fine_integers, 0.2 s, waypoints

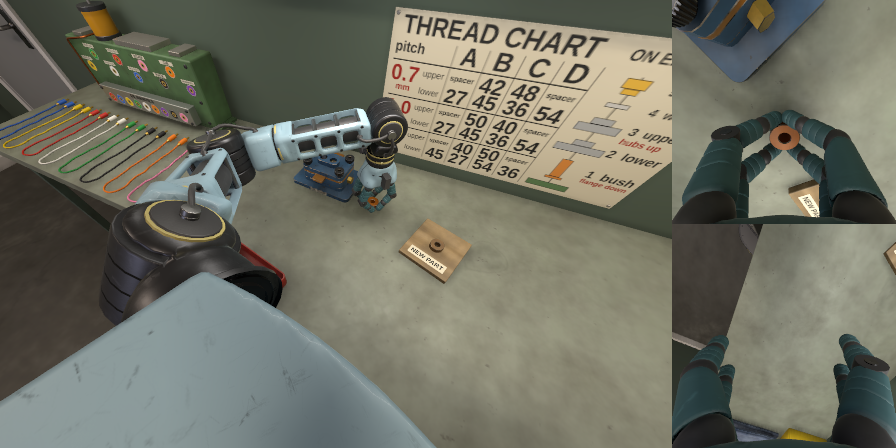R 376 -250 269, -1 0 -100, 66 75 -1, 112, tips 19 -66 131, 19 66 131, -19 66 131, -19 -66 131. L 469 309 38, 0 1 -100, 92 -40 0, 0, tips 20 5 129, 19 -9 130, -19 -9 130, -19 10 130. Base. Head 47 52. Camera 104 55 515, 42 44 -79, 73 -68 0
37577,-24960,26943,-10953,-29278,9,11170,1857,-6588,13115,1857,6573,13120,-1857,6574,13120,-1857,-6574,13120,46877,30863,3803,-26217,-17240,-63,0,2030,525,12897,1857,-904,12962,-1857,-904,12975,-1857,1014,13002,0,0,0,8165,9163

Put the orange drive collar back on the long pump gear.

37588,-24971,26934,-10952,-29275,12,11170,1857,-6583,13116,1857,6567,13122,-1857,6567,13122,-1857,-6567,13122,46859,30853,3886,-26219,-17240,-59,0,1829,-553,12310,1857,1060,11868,-1857,1154,11884,-1857,-1172,11807,1,4,0,8164,9161
